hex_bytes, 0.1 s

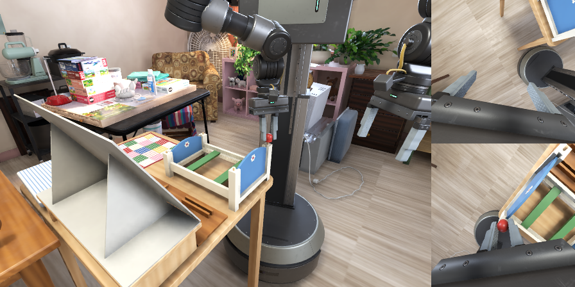R 156 328 680, 4 98 -20, -98 0 -20, 23. L 371 260 490, -17 99 -2, -14 0 99, 110. Base. Camera 491, -1 46 89, 100 3 0

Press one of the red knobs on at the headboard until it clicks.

800800800800800800FF6800800800800800800000800800800
